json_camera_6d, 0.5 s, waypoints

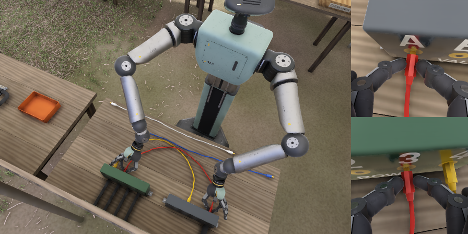R -275 285 1261, -46 81 37, -86 -51 4, 11, tips 0 -17 144, 23 78 145, 0 12 146, -23 77 145. L 183 472 1184, -17 94 29, -94 -25 25, 11, tips 0 17 144, 23 -78 145, 0 -12 147, -23 -78 145. Base. Camera 2148, 6 -50 -86
{"right": {"position": [-0.275, 0.285, 1.261], "rotation": [-0.219, 0.296, -0.930, -0.861, -0.507, 0.041], "gripper": 0.011, "thumb": [0.000, -0.017, 0.144], "index": [0.023, 0.078, 0.145], "middle": [0.000, 0.012, 0.146], "ring": [-0.023, 0.077, 0.145]}, "left": {"position": [0.183, 0.472, 1.184], "rotation": [-0.303, 0.230, -0.925, -0.937, -0.250, 0.245], "gripper": 0.011, "thumb": [0.000, 0.017, 0.144], "index": [0.023, -0.078, 0.145], "middle": [0.000, -0.012, 0.147], "ring": [-0.023, -0.078, 0.145]}, "base": [0.000, 0.000, 0.000]}

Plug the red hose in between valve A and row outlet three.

{"right": {"position": [-0.264, 0.270, 1.278], "rotation": [-0.173, 0.313, -0.934, -0.888, -0.459, 0.011], "gripper": 0.015, "thumb": [0.000, -0.019, 0.144], "index": [0.023, 0.080, 0.144], "middle": [0.000, 0.014, 0.145], "ring": [-0.023, 0.080, 0.144]}, "left": {"position": [0.192, 0.457, 1.200], "rotation": [-0.340, 0.212, -0.916, -0.918, -0.286, 0.275], "gripper": 0.015, "thumb": [0.000, 0.019, 0.144], "index": [0.023, -0.079, 0.144], "middle": [0.000, -0.013, 0.146], "ring": [-0.023, -0.080, 0.144]}, "base": [0.000, 0.000, 0.000]}
